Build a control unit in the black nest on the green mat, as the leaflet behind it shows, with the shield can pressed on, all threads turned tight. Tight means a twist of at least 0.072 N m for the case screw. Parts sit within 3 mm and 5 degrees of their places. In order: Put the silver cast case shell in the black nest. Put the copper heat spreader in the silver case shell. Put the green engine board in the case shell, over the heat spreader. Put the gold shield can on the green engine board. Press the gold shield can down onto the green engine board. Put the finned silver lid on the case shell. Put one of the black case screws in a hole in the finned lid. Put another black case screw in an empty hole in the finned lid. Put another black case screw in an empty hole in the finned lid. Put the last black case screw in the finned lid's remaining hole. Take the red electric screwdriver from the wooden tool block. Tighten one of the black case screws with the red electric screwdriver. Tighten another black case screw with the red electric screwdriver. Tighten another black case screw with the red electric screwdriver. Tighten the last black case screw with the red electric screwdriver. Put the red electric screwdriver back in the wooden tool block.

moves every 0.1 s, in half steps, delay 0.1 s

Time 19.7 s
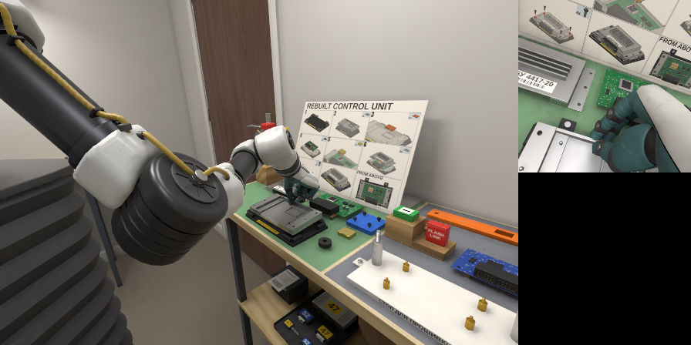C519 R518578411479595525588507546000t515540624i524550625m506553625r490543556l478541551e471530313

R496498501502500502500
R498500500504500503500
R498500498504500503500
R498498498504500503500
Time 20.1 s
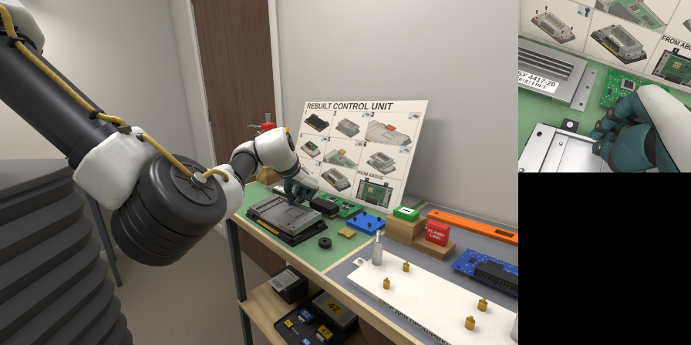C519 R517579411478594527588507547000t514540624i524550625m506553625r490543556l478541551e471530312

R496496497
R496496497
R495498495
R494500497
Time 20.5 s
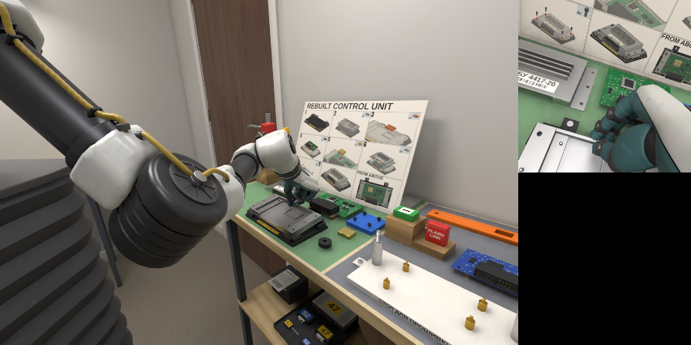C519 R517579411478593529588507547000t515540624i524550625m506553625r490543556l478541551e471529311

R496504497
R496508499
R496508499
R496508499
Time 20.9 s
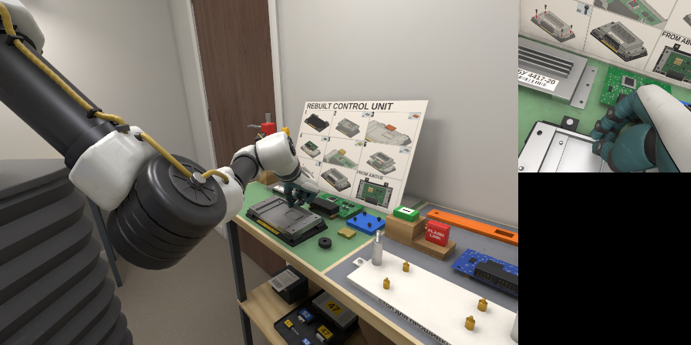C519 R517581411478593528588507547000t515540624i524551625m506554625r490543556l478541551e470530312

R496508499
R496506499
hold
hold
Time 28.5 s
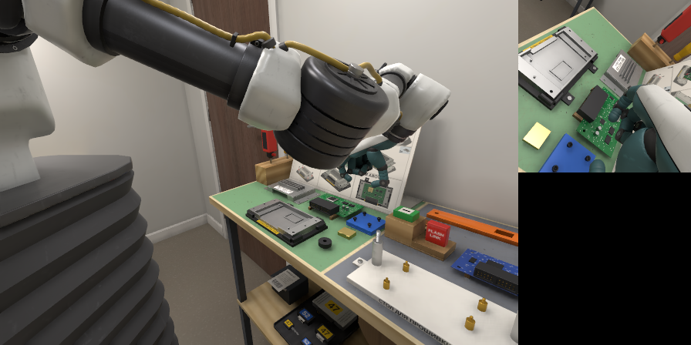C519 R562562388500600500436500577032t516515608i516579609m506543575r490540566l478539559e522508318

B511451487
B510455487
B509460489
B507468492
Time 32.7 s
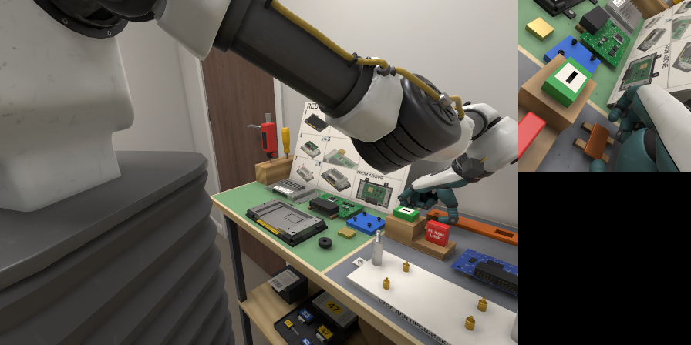C519 R592585382500600500439500579032t516515608i516579609m506543575r490540566l478539559e542515331

R494508497
hold
R496496497
Rt501504498i501495498
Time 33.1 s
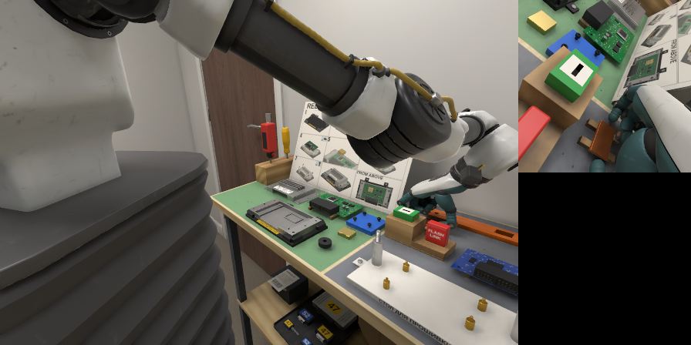C519 R592588382500600500439500579032t516515608i516579609m506543575r490540566l478539559e541515332

Rt501512498i501489498
Ri501490499
R494494497t500504499i500495500
Rt500498499i501498499m500500499
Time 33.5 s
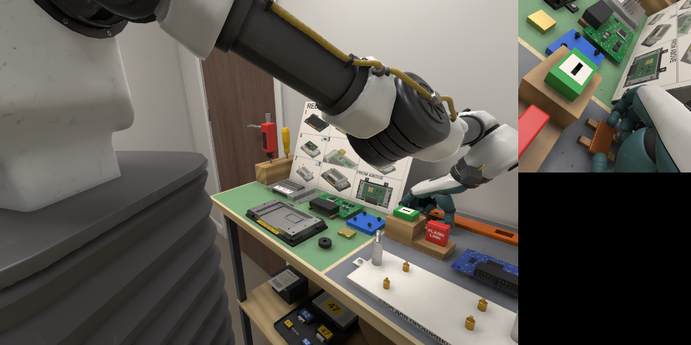C519 R592588382500600500439500579021t517522607i517572608m506543575r490540566l478539559e542515333

Rt500501499i501496498m500500497r500500498l501500499
Rr500500497l501500498
Rt500505499i500496499m500500497l501500497
Rt500505499i500494499m500500497r500500497
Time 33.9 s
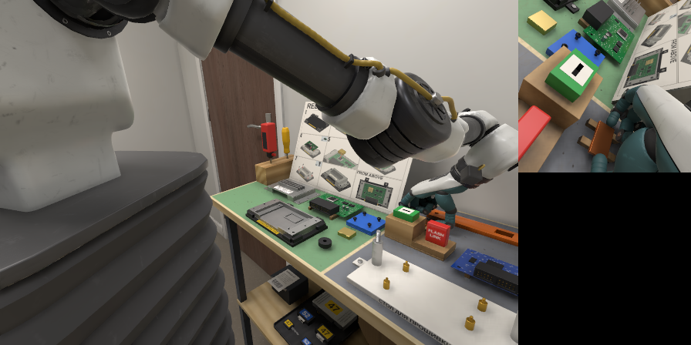C519 R592587382500600500439500579022t517520607i517571607m506543572r490540564l479539558e542515332

Rt501506498i501493498m500500497l500501498
Rm500500497r500501498l500501498
Rt500507498i501492497m500500497r500501498
Rt500508498i501491497r500501498l500501498
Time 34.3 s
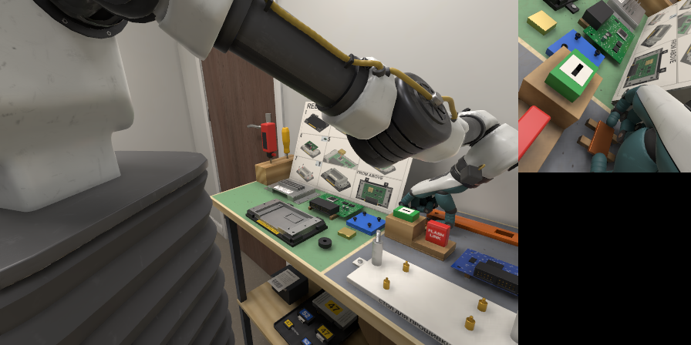C519 R592587382500600500439500579021t517521607i517571608m506544568r490540561l479540555e542515332

Rm500501498r500501498
R496488499t500509497i502490496m500501498r499501498l500501498
R496476499
R497456496t500510497i502489496m500500498r500501498l500501498
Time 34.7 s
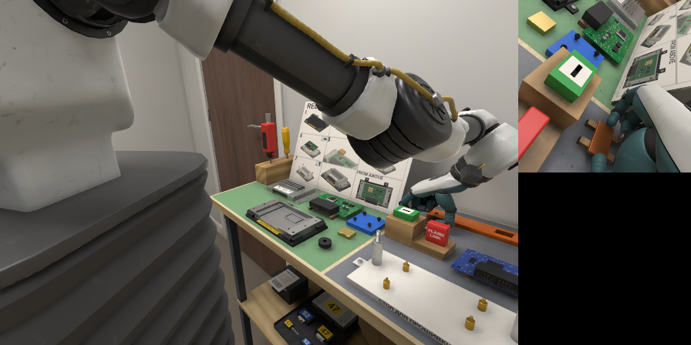C519 R592587382500600500439500579022t517521607i517571608m506545565r490542558l479541553e542515332

R493438491
R493422489
R491414489500502500500m500501499r499501499
R491418491500510500500
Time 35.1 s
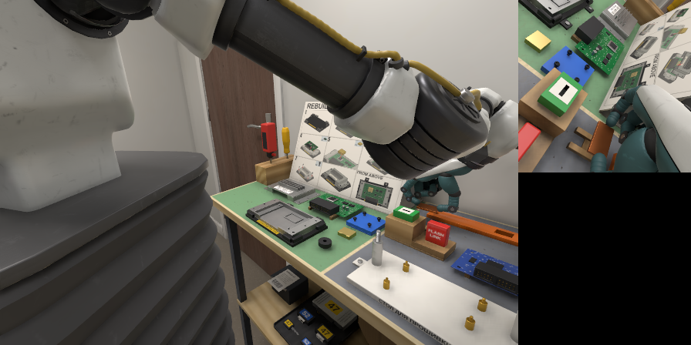C519 R592575381500600500439500579022t517521607i517571608m506544564r490542557l478542551e543515322

R487436494500520500500
R484460500500532502500
R483480506500538502500
R483490506500540500500
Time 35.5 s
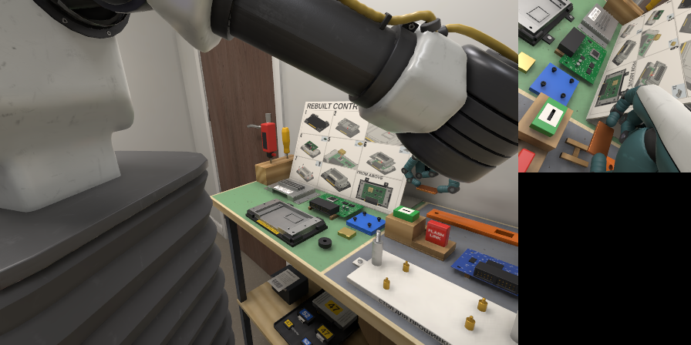C519 R590564380500600499452501588022t517521607i517571608m506545563r489543556l478542551e546510308

R483494508500542500500
R483494506502542500500
R483494506502542500500
R483494506500540500500
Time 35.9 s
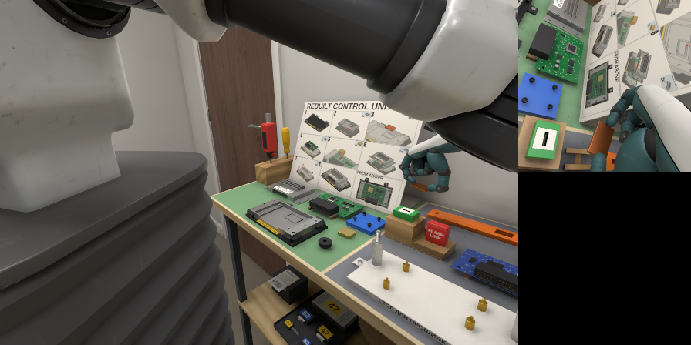C519 R587563382500600500482500598022t517521607i517571608m506545563r489543556l478542551e547504295

R483494508500542500500
R485494508500542500500
R483494508500542500500
R483494508500540500500
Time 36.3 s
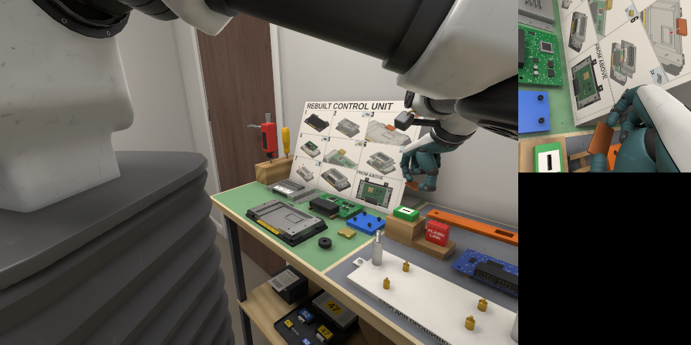C519 R584563383500600499510501599022t517521607i517571608m506545563r489543556l478542551e546501289

R483494508500542498500
R485494508500542498500
R483494508500542500500
R485494508500542500500
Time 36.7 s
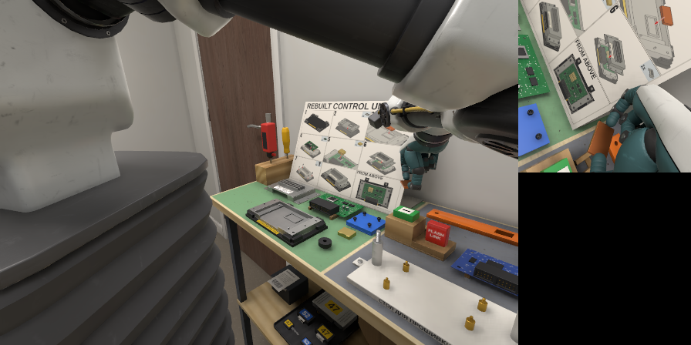C519 R581562384500600500534500594022t517521607i517571608m506545563r489543556l478542551e544503287

R483496508500542500500
R483500508498542498500
R483502508498540498500
R485502510498540498500
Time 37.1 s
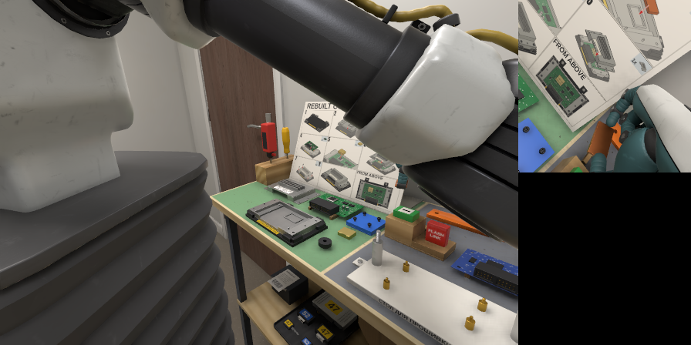C519 R578562386501600499562500578022t517521607i517571608m506545563r489543556l478542551e536519291

R485504508496540497500
R483506508496542497500
R483506508496542497500
R483506510496540497500
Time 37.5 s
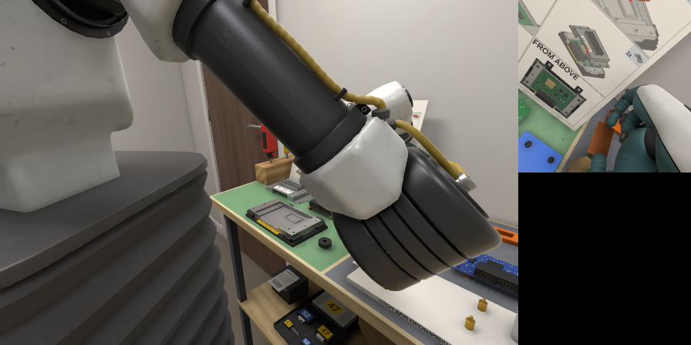C519 R575564387501600497582501558022t517521607i517571608m506545563r489543556l478542551e525533301

R485506510496540497500
R485508508496540497500
R485508508497542496500
R483508508495540495500
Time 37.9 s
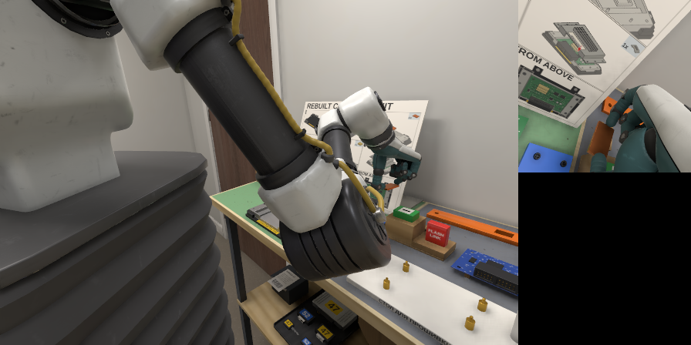C519 R573566389502600495595500532022t517521607i517571608m506545563r489543556l478542551e513542315

R483506508494540497500
R485506508496540497500
R485506508496542497500
R485506508497540496500
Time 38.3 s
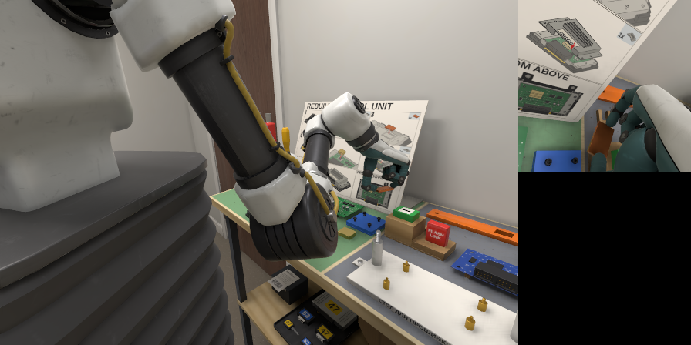C519 R570567390502600492600499509022t517521607i517571608m506545563r489543556l478542551e507544324

R485506508497540496500
R485506506496540497500
R485504506496538497500
R487504506498532498500
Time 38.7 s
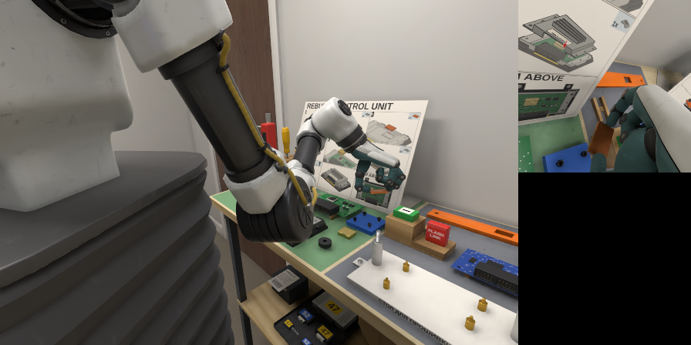C519 R567569392501599489597497478022t517521607i517571608m506545563r489543556l478542551e501544337

R489502505498524498500
R492500501498514500500
hold
hold
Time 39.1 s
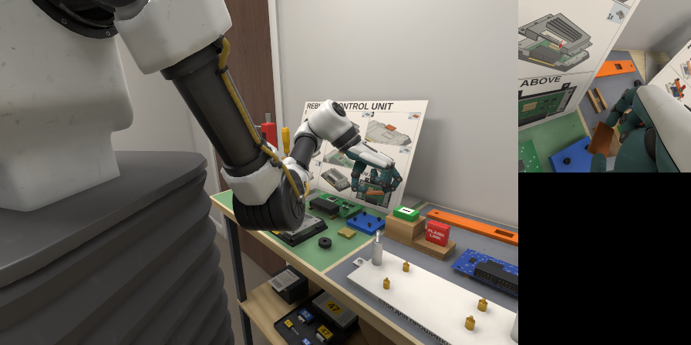C519 R566570392500599488594496467022t517521607i517571608m506545563r489543556l478542551e499544341

R498498500500500500500
hold
R498496500
hold
hold
R498498500
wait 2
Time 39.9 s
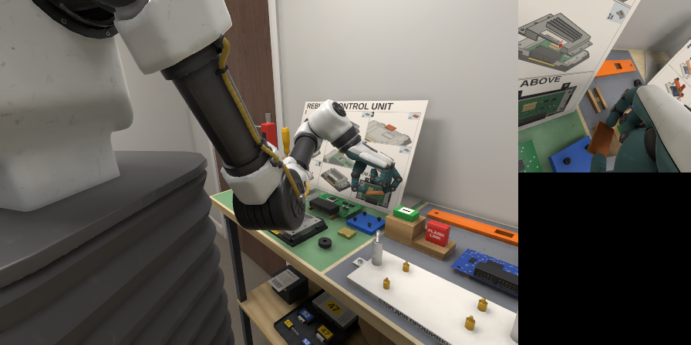C519 R566570392500599488594496467022t517521607i517571608m506545563r489543556l478542551e500543341

hold
B500502499
B500510496
B499520492
R492494501 B498531488
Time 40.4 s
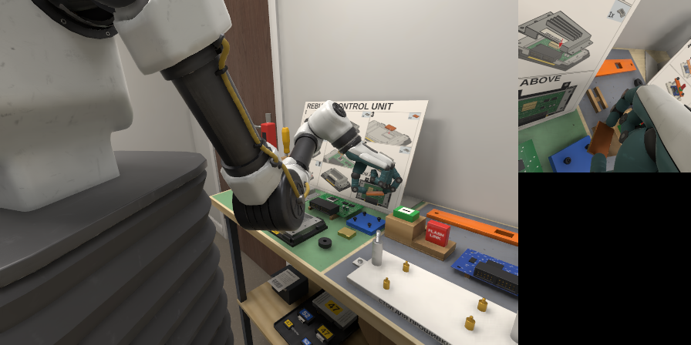C519 R565571392500599488594496466022t517521607i517571608m506545563r489543556l478542551e496543342

B498541484
B499550480
B499555478
B498560476
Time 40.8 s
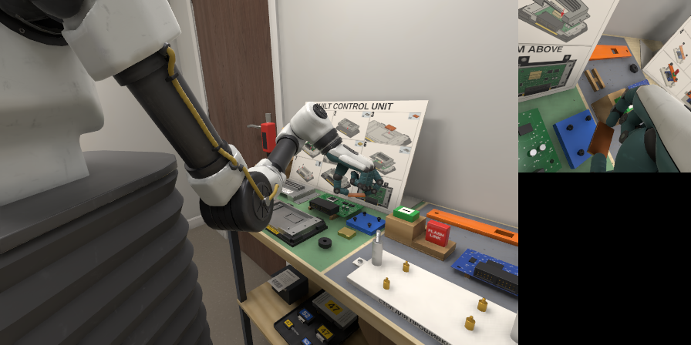C519 R552570392500599488592496462022t517521607i517571608m506545563r489543556l478542551e483544345

B498562475
B498562475
B499560476
B499557478
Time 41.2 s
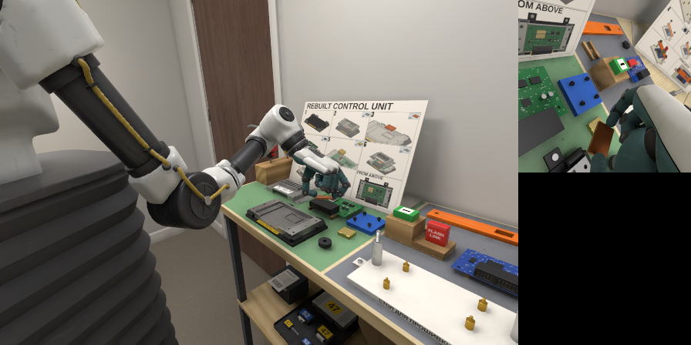C519 R530570392499599488589496455022t517521607i517571608m506545563r489543556l478542551e454543351

B498552480
B498544482
B499535485
B499525490
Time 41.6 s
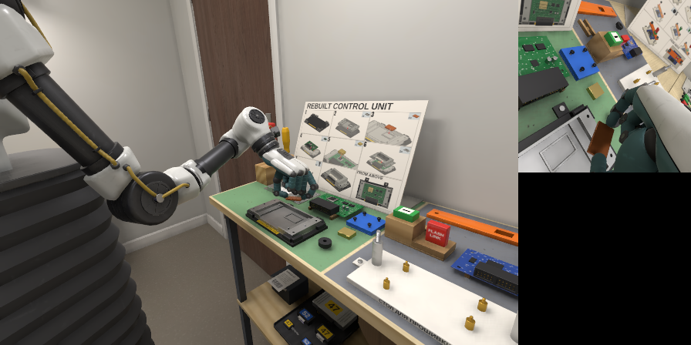C519 R513570394498599488586496450022t517521607i517571608m506545563r489543556l478542551e438543357

B499514494
hold
hold
hold
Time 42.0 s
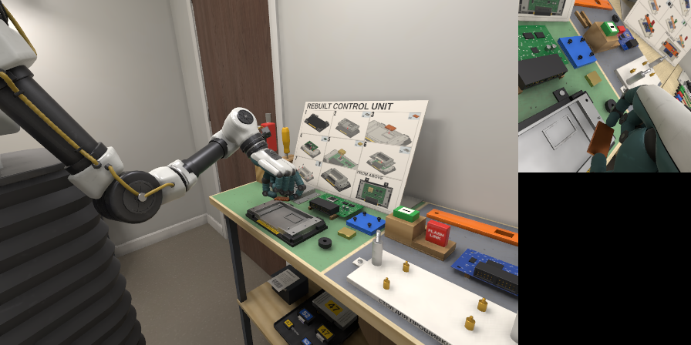C519 R509570395498599488585495448022t517521607i517571608m506545563r489543556l478542551e434543358

hold
hold
hold
hold
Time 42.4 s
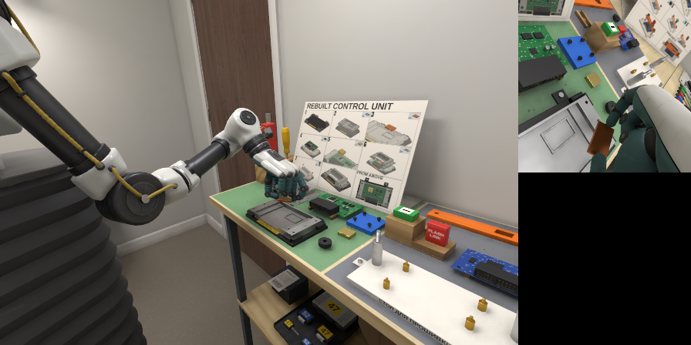C519 R510570394498599488585496448022t517521607i517571608m506545563r489543556l478542551e434543358

hold
hold
R500500502500506500500
R501504504500512500500
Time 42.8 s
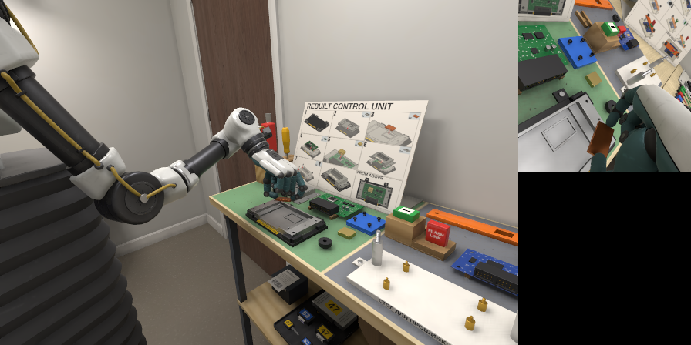C519 R510571394498599488585496448022t517521607i517571608m506545563r489543556l478542551e434543358

R505508511500520500500
R510512513500526498500
R512516516500532498500
R514520514500534498500
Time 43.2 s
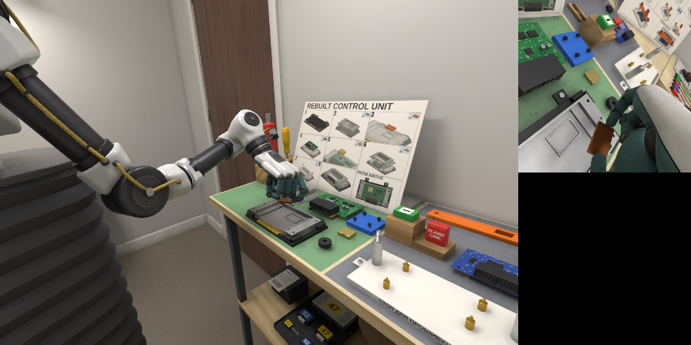C519 R511573396496599488579496438022t517521607i517571608m506545563r489543556l478542551e436541362

R514518514500534500500
R513518512500532500500
R509518509502524500500
R503520506502516498500
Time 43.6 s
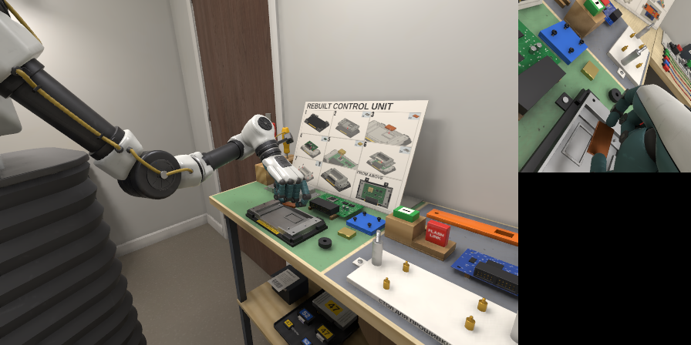C519 R514577399494599489562495422022t517521607i517571608m506545563r489543556l478542551e441536370

R499520504500508498500
R498520502
R498512500500500500500
hold
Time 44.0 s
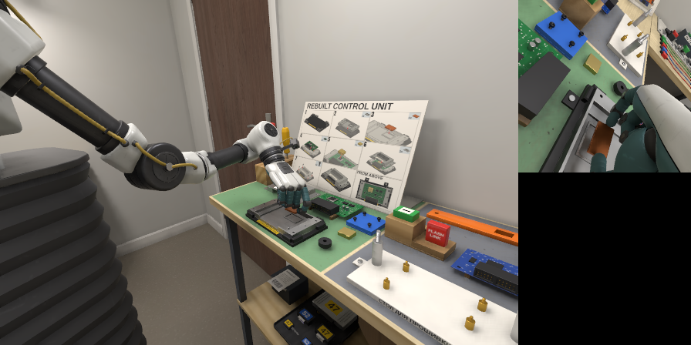C519 R515583400494599490556495417022t517521607i517571608m506545563r489543556l478542551e442534373

hold
hold
R498498498
R499502496500502502500
R497506494
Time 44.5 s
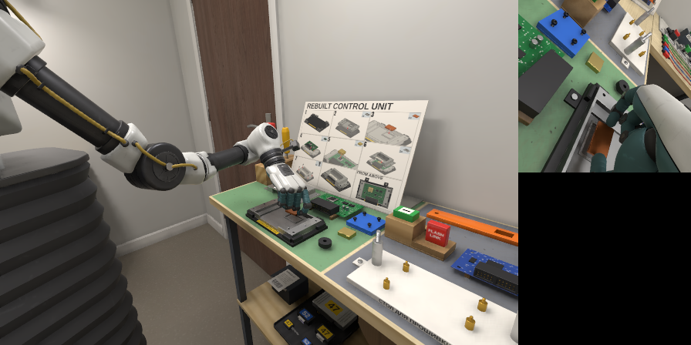C519 R515583400494599490556496417022t517521607i517571608m506545563r489543556l478542551e442534373

R497506494500502502500
R497508496
R498506498
R498506500
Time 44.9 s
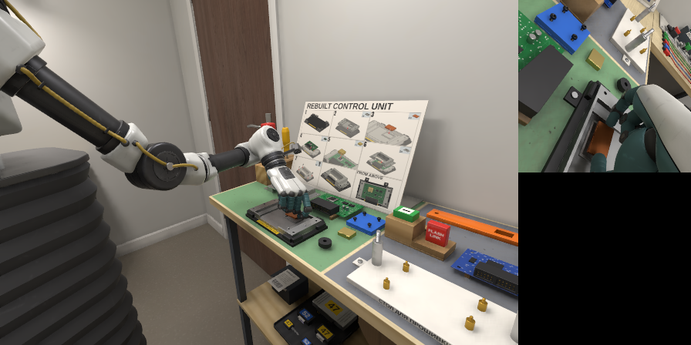C519 R515585399492599490555496417022t517521607i517571608m506545563r489543556l478542551e443534373

R498504502
R497500506
R497498506504500497500
R496500501511500491500
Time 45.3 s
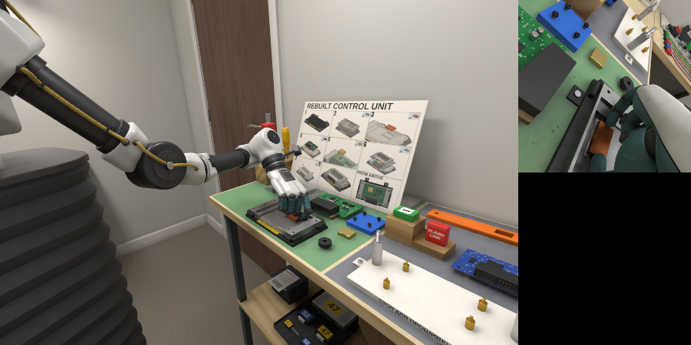C519 R515586400492599490555496417022t517521607i517571608m506545563r489543556l478542551e443533373

R496500497515500490500
R497498496513500492500
R496498497507500495500
hold
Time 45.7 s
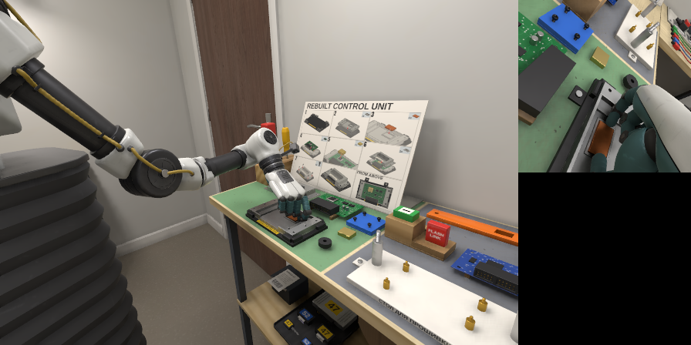C519 R515587400498600498555500417022t517521607i517571608m506545563r489543556l478542551e441537369

R498498500
hold
hold
Rt501507498i501493498
R496496501t500502499i500498499
